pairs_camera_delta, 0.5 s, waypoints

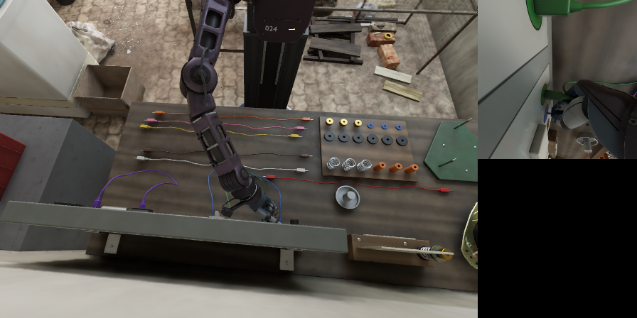R 111 194 645, 73 67 -16, 4 20 98, 0, tips 5 34 103, 13 49 107, 6 38 52, -9 36 47, -19 35 43. Base. Camera 739, -3 -36 -93

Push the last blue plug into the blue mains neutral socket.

position x=+1 y=+1 z=-4 rotation rx=-1.3 ry=+0.1 rz=+0.0 grip=+1 thumb thumb_x=+11 thumb_y=+29 thumb_z=-16 index index_x=+8 index_y=-36 index_z=-22 middle middle_x=+0 middle_y=+0 middle_z=+1 ring ring_x=+0 ring_y=+0 ring_z=+0 little little_x=+0 little_y=+0 little_z=+0 | base forward=+0 left=+0 turn_left=+0.0
